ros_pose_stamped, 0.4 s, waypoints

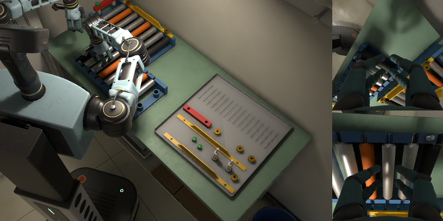R 517 38 73, 1 -1 -100, 46 89 0, 29, tips 19 -22 130, 19 23 131, -19 23 131, -19 -22 130. L 604 178 154, 0 0 -100, 99 14 0, 9, tips 19 13 131, 19 -12 131, -19 -12 131, -19 12 131. Base. Camera -377 -523 1264, 51 14 -85, 28 -96 0
right_pose: {position: {x: 0.5173, y: 0.0379, z: 0.0733}, orientation: {x: 0.235, y: 0.972, z: -0.002, w: 0.005}}
right_gripper: {position: 0.0292}
right_thumb: {thumb_x: 0.0190, thumb_y: -0.0221, thumb_z: 0.1298}
right_index: {index_x: 0.0186, index_y: 0.0233, index_z: 0.1307}
right_middle: {middle_x: -0.0186, middle_y: 0.0234, middle_z: 0.1307}
right_ring: {ring_x: -0.0186, ring_y: -0.0224, ring_z: 0.1303}
left_pose: {position: {x: 0.6042, y: 0.1782, z: 0.1543}, orientation: {x: 0.654, y: 0.756, z: -0.001, w: 0.001}}
left_gripper: {position: 0.0087}
left_thumb: {thumb_x: 0.0186, thumb_y: 0.0125, thumb_z: 0.1310}
left_index: {index_x: 0.0186, index_y: -0.0124, index_z: 0.1307}
left_middle: {middle_x: -0.0186, middle_y: -0.0123, middle_z: 0.1307}
left_ring: {ring_x: -0.0186, ring_y: 0.0125, ring_z: 0.1309}
base: {forward: 0.0000, left: 0.0000, turn_left: 0.000}

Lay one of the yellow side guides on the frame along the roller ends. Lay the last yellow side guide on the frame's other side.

right_pose: {position: {x: 0.4879, y: -0.0171, z: 0.1081}, orientation: {x: -0.118, y: 0.993, z: -0.001, w: 0.002}}
right_gripper: {position: 0.0291}
right_thumb: {thumb_x: 0.0191, thumb_y: -0.0193, thumb_z: 0.1312}
right_index: {index_x: 0.0186, index_y: 0.0193, index_z: 0.1312}
right_middle: {middle_x: -0.0186, middle_y: 0.0194, middle_z: 0.1312}
right_ring: {ring_x: -0.0186, ring_y: -0.0194, ring_z: 0.1313}
left_pose: {position: {x: 0.6028, y: 0.1750, z: 0.1541}, orientation: {x: 0.654, y: 0.756, z: 0.000, w: 0.000}}
left_gripper: {position: 0.0088}
left_thumb: {thumb_x: 0.0186, thumb_y: 0.0127, thumb_z: 0.1311}
left_index: {index_x: 0.0186, index_y: -0.0127, index_z: 0.1308}
left_middle: {middle_x: -0.0186, middle_y: -0.0127, middle_z: 0.1308}
left_ring: {ring_x: -0.0186, ring_y: 0.0128, ring_z: 0.1310}
base: {forward: -0.0001, left: -0.0001, turn_left: 0.000}
